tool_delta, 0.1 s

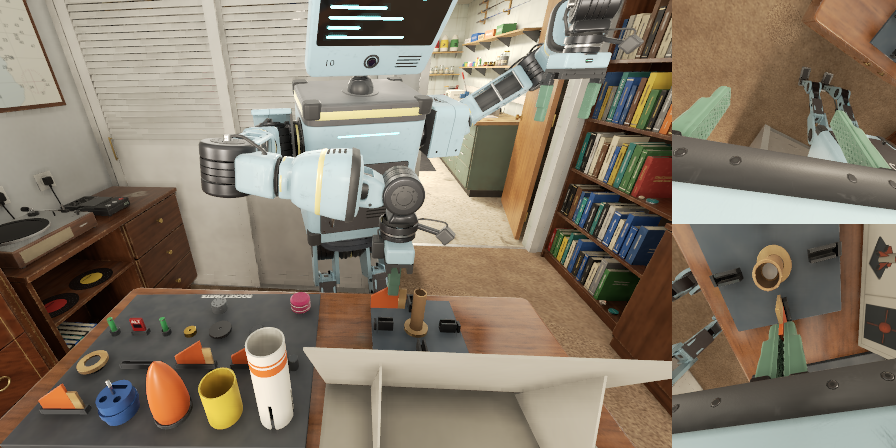R 107 394 494, -1 100 0, -6 0 -100, 3. L 512 101 732, 0 100 0, -97 0 -23, 110. Base. Camera 521, -1 45 89, 100 2 0

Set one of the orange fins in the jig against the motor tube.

R508498522500501500497 L500501500
